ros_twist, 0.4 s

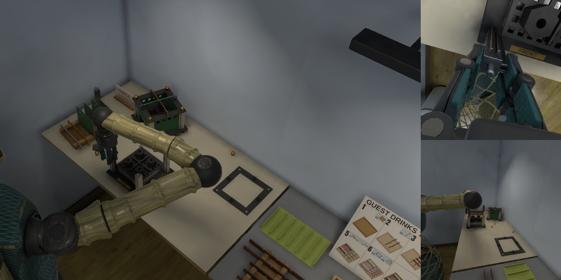R 554 -289 921, 0 -1 -100, -66 -75 1, 27. Base. Camera -675 -596 2332, 69 -7 -72, -2 -100 8

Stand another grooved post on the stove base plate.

twist: {linear: {x: -0.001, y: 0.000, z: -0.034}, angular: {x: 0.00, y: 0.00, z: 0.00}}
gripper: {position: 0.018}
cmd_vel: {linear: {x: 0.000, y: 0.000}, angular: {z: 0.000}}
